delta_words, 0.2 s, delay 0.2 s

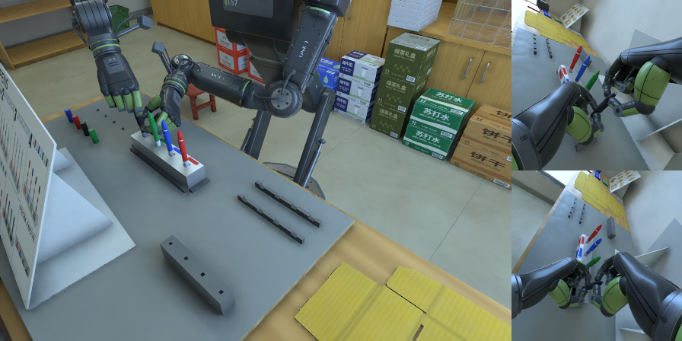R -295 420 691, 1 100 1, 47 0 -88, 1, tips 16 35 106, 19 57 108, 6 45 63, -10 43 56, -22 42 51. L -300 463 689, -74 39 -55, -59 -1 80, 0, tips 17 -37 106, 19 -57 109, 7 -45 62, -11 -43 56, -22 -42 51. Base. Camera 1361, -2 66 75, 100 3 0

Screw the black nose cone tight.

R down 1 tipaway 0 close 1t506515491i503486491m500500501r500500500l501500500 L right 0 tipaway 0 open 2t500503500i499497500m500500500r500500500l501501500 B500500500
